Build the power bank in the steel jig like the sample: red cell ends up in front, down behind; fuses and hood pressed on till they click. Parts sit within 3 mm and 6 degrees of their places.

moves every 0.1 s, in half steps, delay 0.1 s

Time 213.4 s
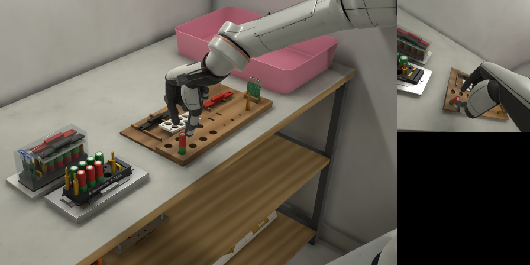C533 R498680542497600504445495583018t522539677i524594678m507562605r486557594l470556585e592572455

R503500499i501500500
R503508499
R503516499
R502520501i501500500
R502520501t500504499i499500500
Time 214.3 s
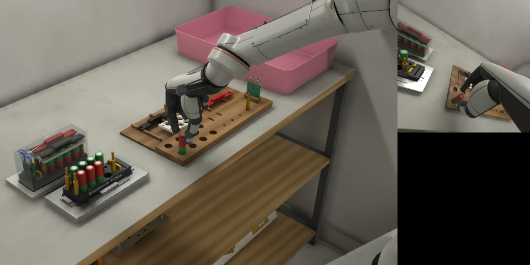C533 R498687542497600504445495583013t522543677i525593678m506562605r486557594l470556585e590573457

R503500499t500503499i501498499m499500499r500500499l501500499
Rt499500500i500499500m499500500r500500501l501500500
R502498501r500500501
Rt500502500
Rt500504500i500498500
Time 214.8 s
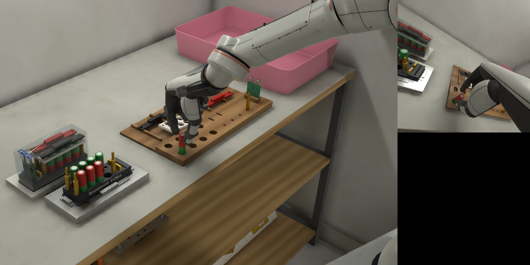C533 R498687542497600504445495583013t521543677i526592678m505562605r486557594l470556585e590573457

Rt500504500m499500501
Rt500504500i501498500
Rt500504500i501498500m499500500
Rt500504500m499500500
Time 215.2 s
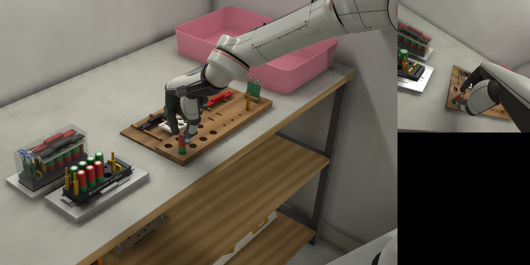C533 R498687542497600504445495583007t522548676i527590678m504561605r486557594l470556585e590573457

Rt500504500i501498500m499500500
Rt500504500i501498500m499500500
Rt500504500m499501500
Rt500499500i498500500m500501500
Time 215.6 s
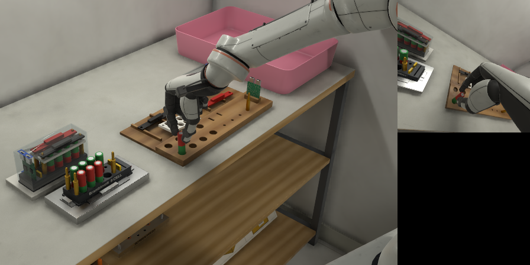C533 R498687542497600504445495583002t522552677i529589679m503561605r486557594l470556585e590573457

Rt500503498i497495498m501500499r500500498l500500499
Rt501508497i498491497m502500496r500500496l500500496
Rt501512496i499488496m502499495r500500496l501500496
Rm502500495r500500496l501501496
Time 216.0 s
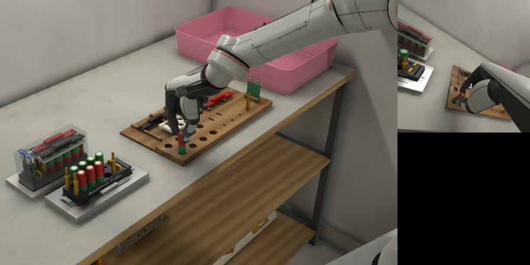C533 R498687542497600504445495583000t521553676i526588678m505562602r486557591l470556582e590573457

Ri499490497m502500496r500500496l501501496
Rm502500496r500500496
Ri499490497m501500496r500501496l500501497
R503496499m501500496r500501496l500501497
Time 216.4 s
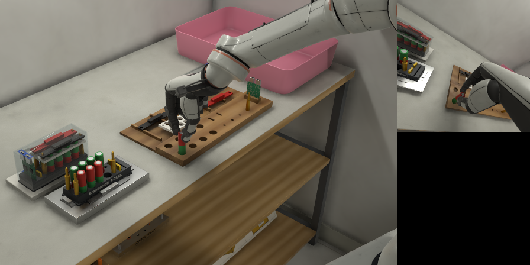C533 R498687542497600504445495583000t521553676i525587677m508561596r486557586l470557578e590573457

R503486499t501510497m501500496r500501496l500501497
R501472498m501501496r500501496l500501497
R497452497500502500500t500507498i500493498l500501497
R491434491500504500500t499503499i499497499m500502498r499502498l500501499
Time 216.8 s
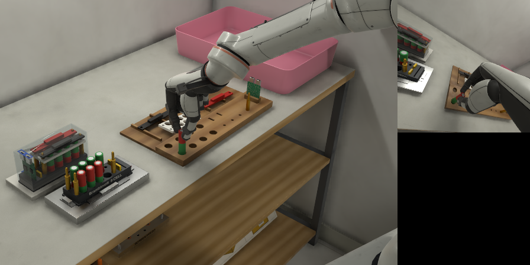C533 R497683542497600504445495583000t521553676i523587677m509562591r486558581l469559574e592572455

R479424479500508500500t499504499i500496499m500501500r499502500
R462420467500514500500t499506499i500494499m500501500r499502500
R447426456501520498500t500507498i501493498r500502499
R437434449501524498500t500509498i501491498m500501499l500500499
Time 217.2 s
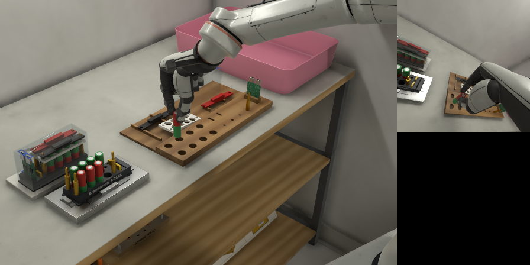C533 R491667537497600505452494588002t519553676i522588678m509563590r486560581l469559573e593571451

R432446442498526499500t501510497i502490497
R426458440498526499500t501511496i502489497
R423472438500528500500
R422486436500528500500t500511497i501488497
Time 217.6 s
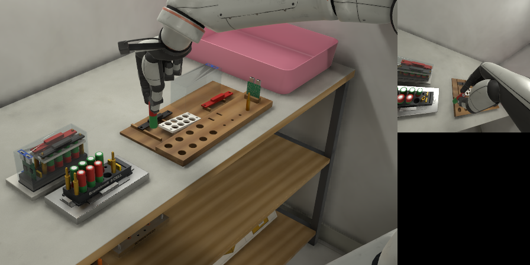C533 R476656525498600505471495595001t519554676i523587678m509564589r486561580l469559572e582574451

R423504437500528500500t500511497
R428524441498526499500
R444552455498520499500
R463570470500514500500
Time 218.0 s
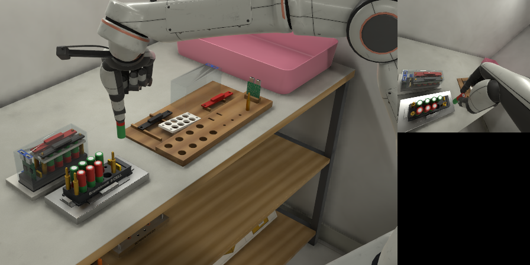C533 R459659512499600505491495599001t518553676i523587678m509564589r486561580l469559572e565582450

R484572486
R498562495
R504544500
R504524502499500502500
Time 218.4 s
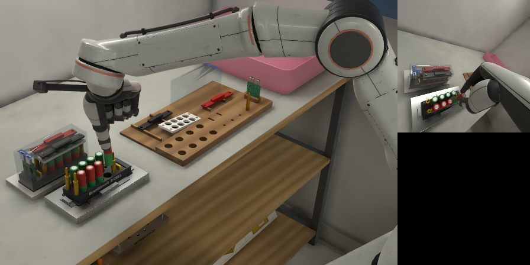C533 R456674509500600505495495600001t518553676i523587678m509564589r486561580l469559572e560585450

R503510499
hold
R503498499
hold
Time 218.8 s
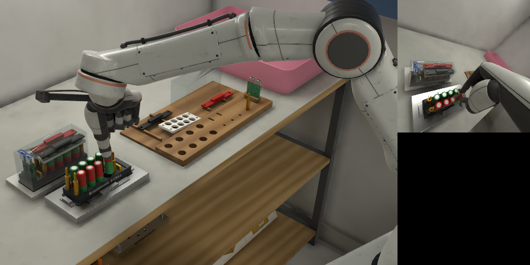C533 R456676509499600505496495600001t518553676i523587678m509564589r486561580l469559572e560585451

hold
R502502501503500503500
R500506500508500506500
R498506499508500506500
R500506500505500504500
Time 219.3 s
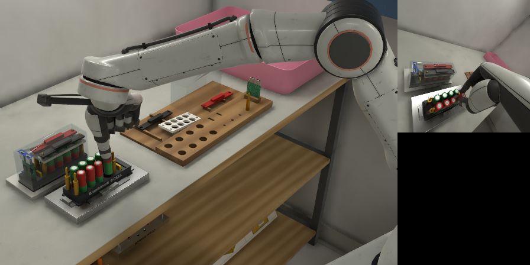C533 R455678509496600509496491599001t518553676i523587678m509564589r486561580l469559572e560585450

R502508501
R503508499
R503506499
R503504499
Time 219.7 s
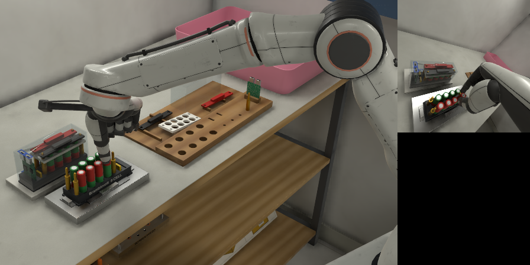C533 R455680509495599509496490599001t518553676i523587678m509564589r486561580l469559572e560585450

R503504499
R503506499
R502508501
R502510501
